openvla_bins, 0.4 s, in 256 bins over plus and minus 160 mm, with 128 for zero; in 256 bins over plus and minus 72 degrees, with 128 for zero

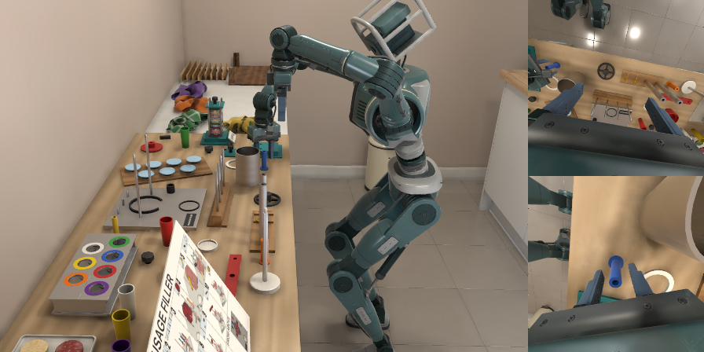R 0 -70 1936, 0 90 44, -89 20 -41, 44. L 53 -192 1556, -1 90 43, -6 43 -90, 110. Base. Camera 826, 1 -90 -43

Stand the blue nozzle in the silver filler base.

128 128 128 128 128 128 4 128 128 128 128 128 128 255 128 128 128
